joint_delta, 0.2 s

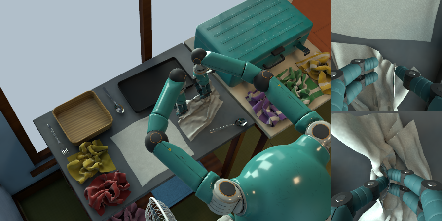R joints 116 28 -68 43 93 -105 -142, 605 -54 834, -25 -2 -97, -97 -7 25, 0, tips 0 -6 143, 12 8 145, -12 7 146. L joints 113 46 -66 76 -88 99 58, 586 102 856, -7 0 -100, 100 5 -7, 24, tips 0 21 145, 12 -20 146, -12 -20 147. Torso joints 350. Base. Camera -211 707 2466, 43 -29 -85, -53 -85 2

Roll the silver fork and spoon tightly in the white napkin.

R504498502497503493501501t500517490i500485493m500484492 L505493500465501504482501t500500500i500500500m500500500 B500500500
